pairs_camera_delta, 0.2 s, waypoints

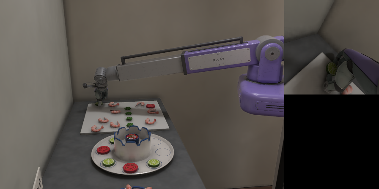R -244 61 1502, 1 95 31, -24 -30 93, 20, tips 17 21 105, 17 77 105, 7 35 85, -8 31 77, -18 32 69. Base. Camera 532, -1 -95 -31

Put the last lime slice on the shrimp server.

position x=+0 y=-5 z=-4 rotation rx=+0.2 ry=-0.7 rz=+0.1 grip=-1 thumb thumb_x=+0 thumb_y=+0 thumb_z=+0 index index_x=+0 index_y=-1 index_z=-1 middle middle_x=+0 middle_y=+0 middle_z=+0 ring ring_x=+0 ring_y=+0 ring_z=-1 little little_x=+0 little_y=+1 little_z=+0 | base forward=+0 left=+0 turn_left=+0.0
